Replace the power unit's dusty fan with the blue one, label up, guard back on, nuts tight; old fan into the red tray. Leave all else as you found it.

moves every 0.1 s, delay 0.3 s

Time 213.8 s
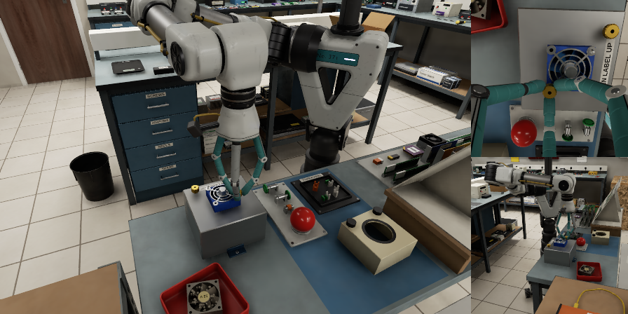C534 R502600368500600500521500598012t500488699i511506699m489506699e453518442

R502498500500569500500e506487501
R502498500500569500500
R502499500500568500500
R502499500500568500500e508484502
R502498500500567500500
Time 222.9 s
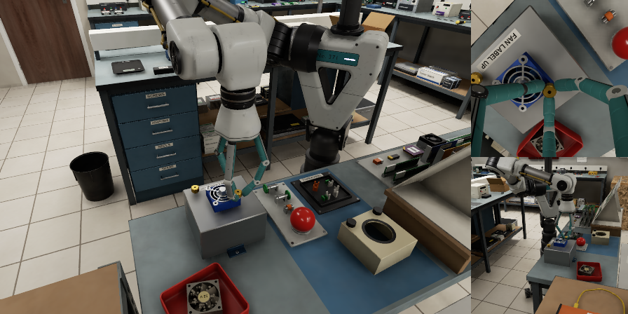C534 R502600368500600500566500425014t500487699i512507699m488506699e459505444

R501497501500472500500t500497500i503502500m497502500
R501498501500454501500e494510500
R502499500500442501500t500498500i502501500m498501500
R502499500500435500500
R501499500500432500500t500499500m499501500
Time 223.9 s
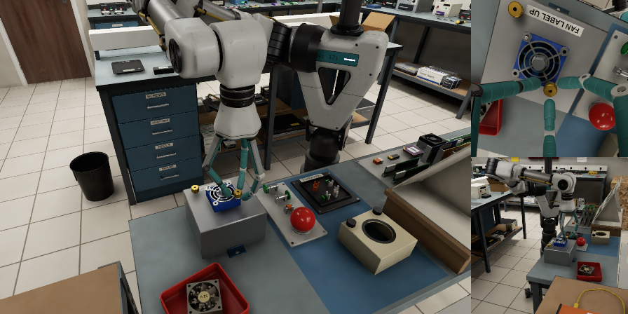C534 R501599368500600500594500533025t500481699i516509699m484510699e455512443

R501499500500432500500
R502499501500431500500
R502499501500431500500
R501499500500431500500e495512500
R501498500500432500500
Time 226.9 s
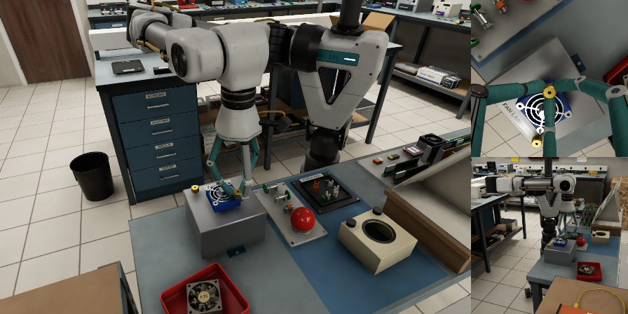C534 R502600368500600500420500439012t500488699i511506699m489506699e450530440

R501498500500566500500e501491504
R501498501500566501500
R502499501500566501500
R502499501500566500500
R501498500500566500500e502490503
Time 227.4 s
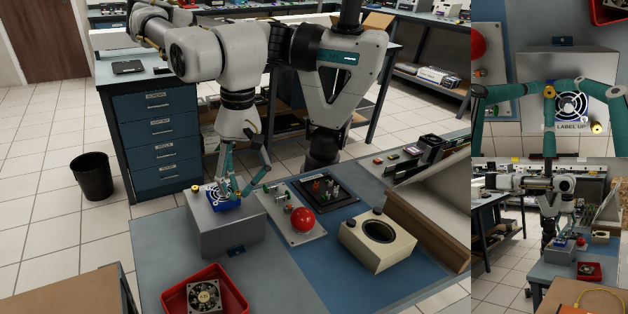C534 R502600368501600500403501524012t500488698i511506699m489506699e450527441

R501498500500566500500t500517494i476491490m519484491
R502498501500566500500t500511497i482497494m511486494
R502498501500566500500i482499494m510483494
R502499501500566500500i482499494m511483494e504489501
R503499500500566500500t500514495i481496493m515483492
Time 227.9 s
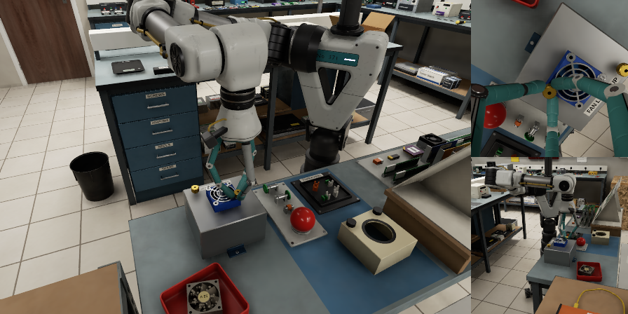C534 R501600368500600500467500594012t500488698i511503699m491510699e452522441

R503499500500565500500t500516494i480494492m519484490
R503499500500559500500t500517494i478492491m522483489
R503499499500552500500m521482489
R503498499500542500500
R502498499500535500500m520482490e503493501
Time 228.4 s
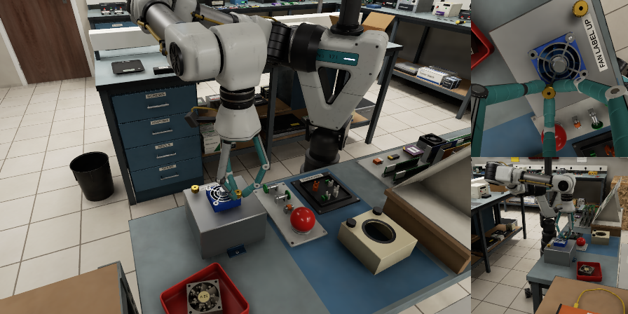C534 R501600368500600500567500574012t500488699i509506699m488507699e453517442

R502498499500526500500
R502498499500520500500
Ri477494491m519480489
hold
hold
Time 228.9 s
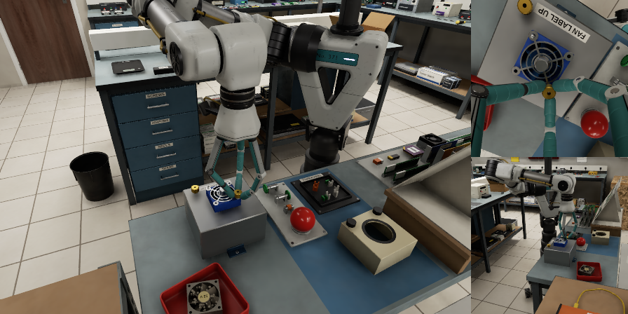C534 R501600368500600500594500534012t500488699i510505699m489508699e455514443

R502499499499501501500
hold
hold
R502498499500499500500
Ri477495491m519479489
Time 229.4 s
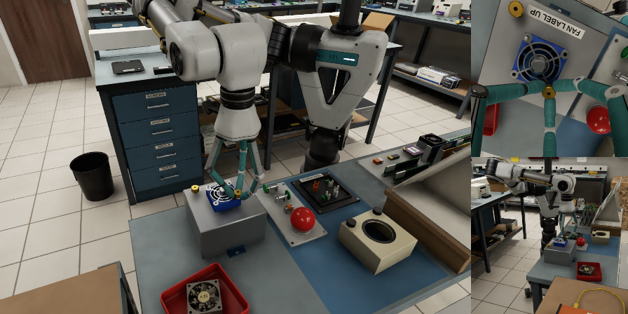C534 R501600368500600500596500527012t500488699i510505699m488507699e455513443

hold
R502498499500503500500
R502499498500517500500
R502499498500533500500
R502498499500544500500
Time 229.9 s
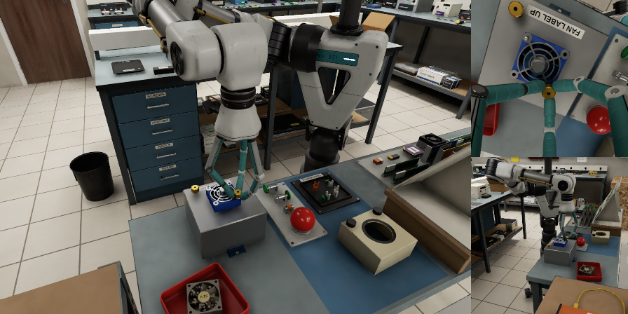C534 R501600368500600500596500527012t500488699i510505699m488507699e455513443

R502498499500546500500i477496491m519479489e505490501
R502499499500541500500i478492491m521485490
R501498499499534500500i480489491m522487490
R502499499499522500500i480487491m522491491
R502498499i480486490m518504495
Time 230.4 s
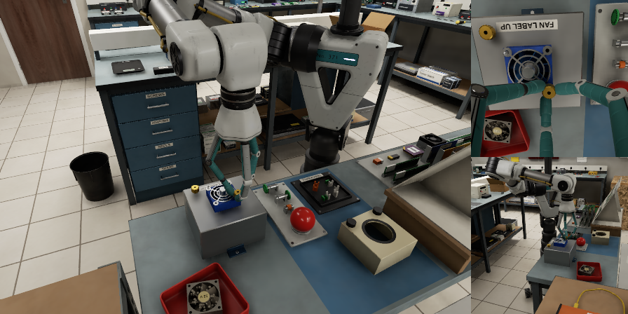C534 R502600368500600500596500470012t500488699i508510699m487500698e457509443

Ri479483490m512510499
Ri480482490m513512499
Ri481482490m515513498
Rt500511496i485486493m509504499
R503496497t500504499i495495498m504503500
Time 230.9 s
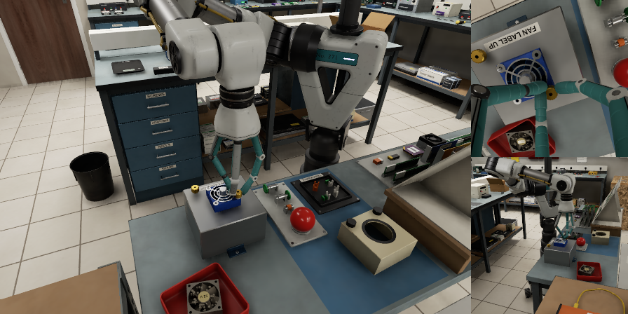C534 R501600369500600500588500452010t500490698i509509699m494491695e457508444

R503492497t500499500i500501500m501500500
R503489497t500499500i501501500m500501500
R503487498500498500500t500499499i501502499m500502499
R502490500500489501500t500499499i501501499m498502500
R501494501500477501500t500495500i505502500m493508502
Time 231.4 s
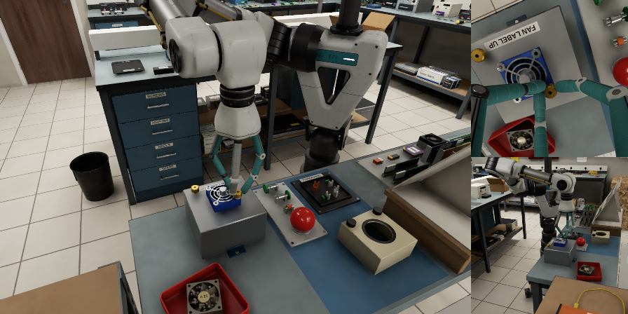C534 R501599368500600500588500452013t500487699i511509700m492490695e458508444

R500498501500463500500t500495501i505501501m493512504
R500499501500453500500t500496501i504500501m494513504
R501499500500452500500i502499500m497509502e494512499
R501499501500458500500i501499500m498505501
R502499500500472500500t500499500m499503500
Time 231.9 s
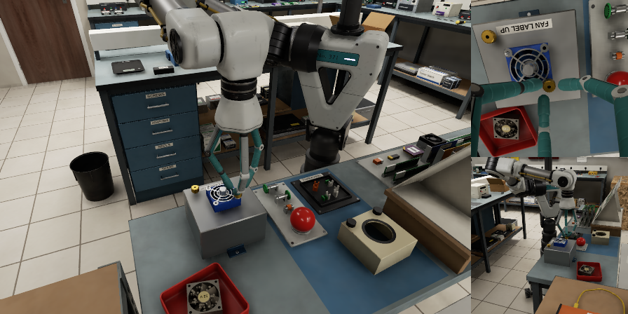C534 R502596368500600500598500481021t500483699i515511699m486502698e457508444

hold
Rm500501500
hold
hold
hold
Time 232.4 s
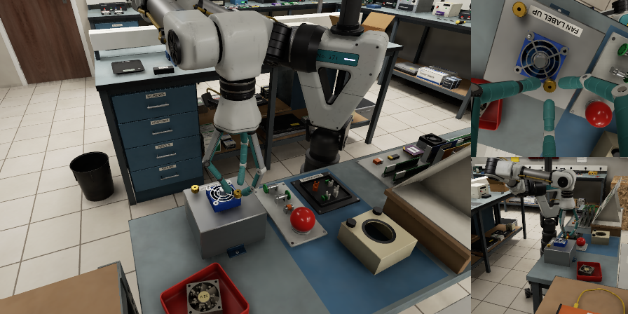C534 R502596368501600500596499527026t500481699i517510699m483509699e455512443

hold
R502499501
hold
hold
R501499501
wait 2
R501503500500495501500
R501506500500491501500
R501509500500489501500
R501509500500490501500
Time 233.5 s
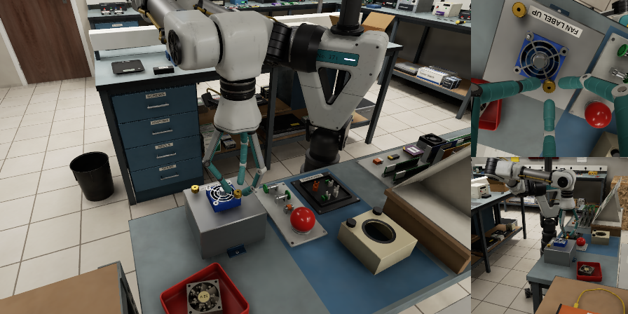C534 R502596368501600500596499528026t500481699i517510699m483509699e455512444

R502506500500493500500
hold
hold
Rt500502500i498498500m502499500
R501499501t500504500i496497500m504498500
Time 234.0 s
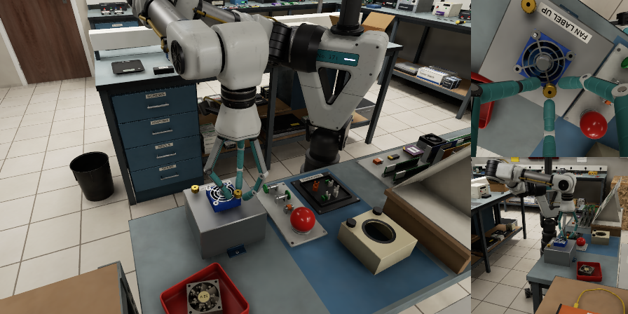C534 R502600368500600500591500540026t500481699i517510699m483509699e455514443

Rt500504500i496498500
Rt500504500i496498500m504498500
Rt500504500i496498500m504498500
Rt500504500i496498500m499500500
Rt500504499i494497498m505497498
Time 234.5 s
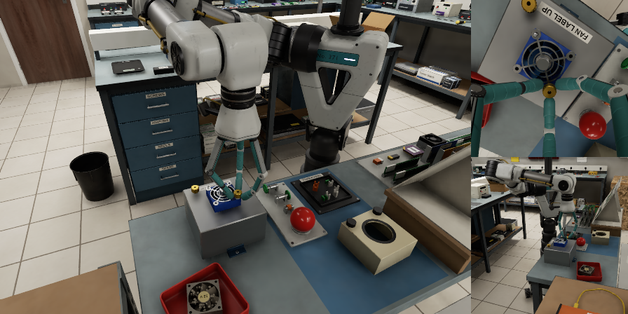C534 R501600368500600500591500541017t500485699i513507699m487508699e455514443

Rt500510496i486492494m514492494
R502500500t500512495i484491493m517490493
Rt500511496
R502499500500502501500m515491494
R502499500500506501500
R501499500500511500500i484492493m515490494
R501499500500514500500
R501499500500514500500
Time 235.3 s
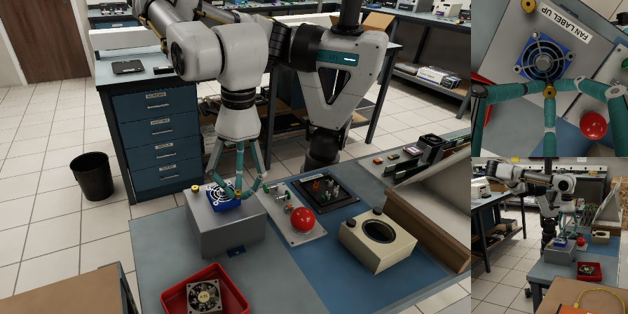C534 R501600368500600500592500539013t500488699i511506699m489507699e455514442

R502499500500510500500i484494494m514488494
hold
hold
Ri483496494m513488494
hold
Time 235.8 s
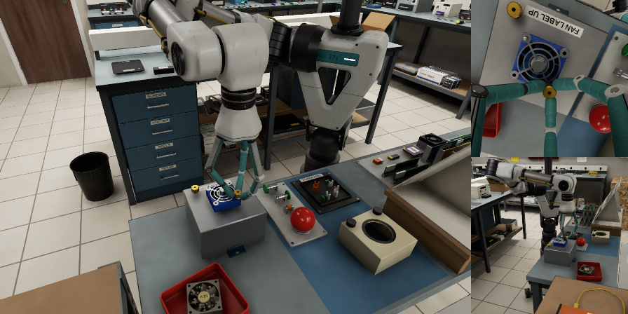C534 R501600368500600500597500523013t500488699i511504699m489508699e455514442

R501499500500501500500t500511496i481496493m515489494
R501499500500507500500t500513495i479495492m517487492
R501499500500514500500t500515494i477494490m519486491
R502499500500513501500i476493490m520485490
Ri475493490
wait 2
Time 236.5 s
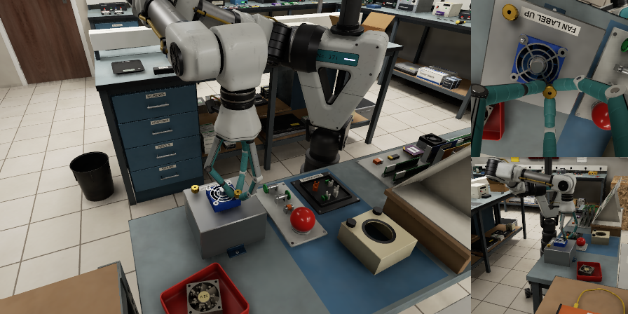C534 R501600368500600500599500516012t500488698i511505699m489507699e455513443

hold
R501498500t500508497i488496495m510492496
Rt500499500i500499500m501500500
R501497500i501500500m499500500
Rt500499500i500501500m498500500
Rt500498500i501501500m498500500
R502496501t500497500i501502500m498501500
R502492501t500498500e501496502
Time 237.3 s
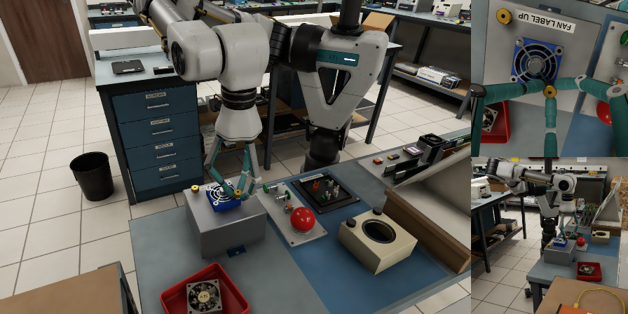C534 R501600368499600501600501509016t500486698i513506699m488509699e456513442

R501487501500499500500t500499500i502502500e500494505
R499483502500494500500t500498501i503501500m498500500
R495481503500486500500i502501500
R489484505500473500500t500498501
R484488508500461500500m499500500
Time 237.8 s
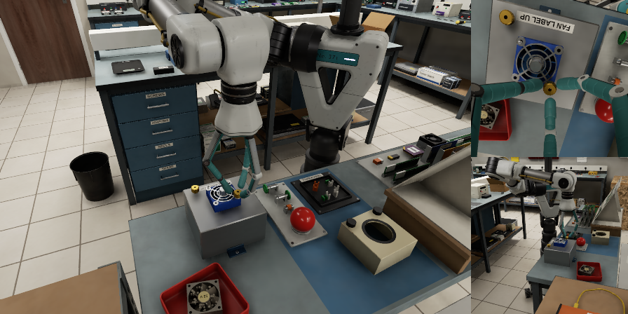C534 R501597368499600500600501510021t500483698i515509700m486509699e456511443

R479495510500450500500t500499500
R475500512500443500500e483516520
R474504513501439500500
R474506513500438500500
R474508513500437500500
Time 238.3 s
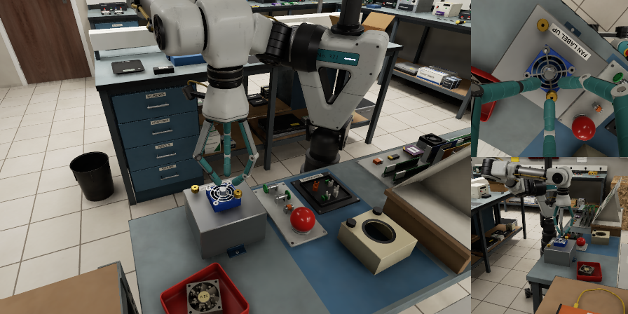C534 R495592371500600500582500557025t500481700i516509700m484509699e452513448

R474510512500439501500
R477511511500444501500e488518517
R481512510500452501500e491513515
R486513507501465500500
R492512504500478500500
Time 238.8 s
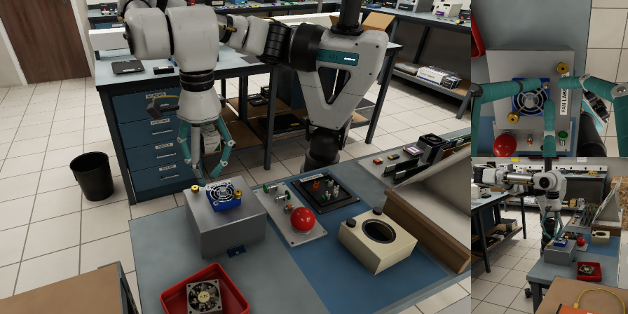C534 R482596376500600500503500600025t500481699i516509700m484509699e445521456

R497508502500489500500
R500504501
hold
hold
hold
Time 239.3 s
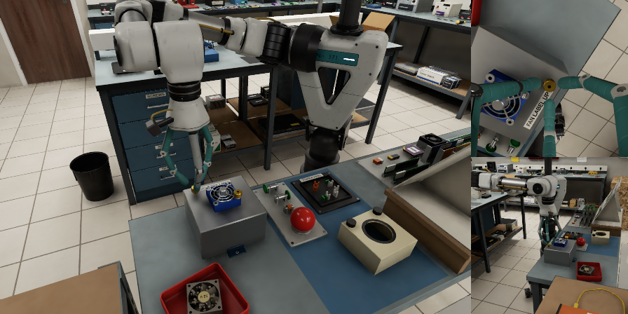C534 R477601378500600500462500593025t500481699i516509700m484509699e443526460

R502503500
R502507500
R502510500
R502510500
R502506500500501500500
hold
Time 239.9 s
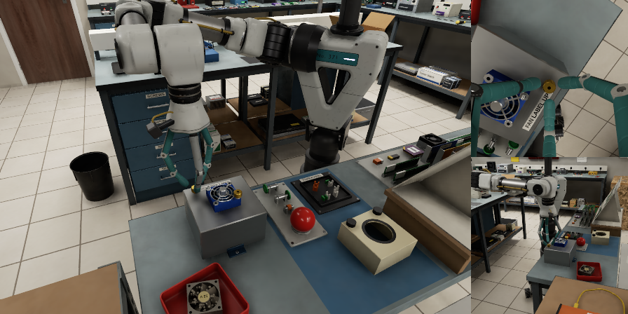C534 R477603378500600500462500593025t500481699i516510700m484509699e442526460

hold
Rt500503500i497498500m501499501
Rt500505500i495497500m503498501
R501499501t500505500m504498500
Rt500505500i495497500m505497500
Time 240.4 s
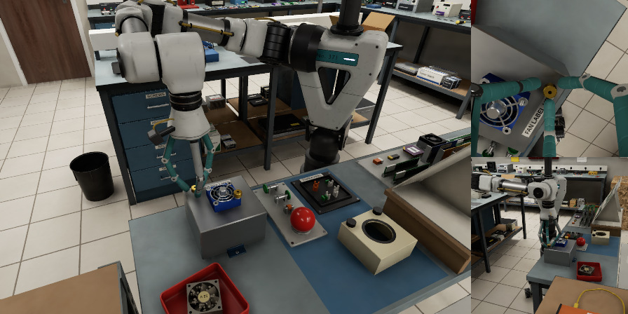C534 R477605378500600500463500593025t500481699i516509700m484509699e442528460

Rt500505500i495497500m505497500
Rt500502499i497499499m503499499
Rt500505497i492496496m508496496
Rt500507497i491494495m510495495
Rm509495496
